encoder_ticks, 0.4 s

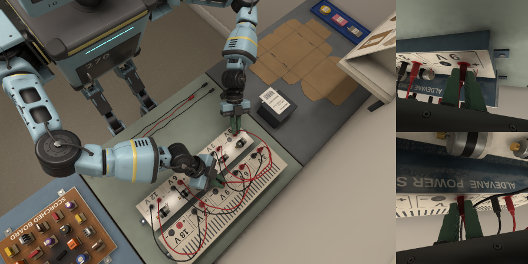R joints 117 13 -109 72 58 -34 53, 704 13 108, 64 37 -67, -51 86 -1, 10. L joints 112 56 -112 108 38 -28 55, 590 222 54, 64 -37 -67, 50 86 0, 10. Torso joints 414. Base. Camera 721 -186 923, -24 30 -92, 66 74 7
3374,2193,804,2873,2704,1657,2653,10,3319,2681,775,3273,2482,1731,2673,10,414,0,0,2048

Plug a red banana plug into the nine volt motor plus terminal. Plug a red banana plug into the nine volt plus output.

3371,2194,804,2873,2700,1657,2656,25,3315,2681,777,3273,2478,1732,2675,25,414,0,0,2048
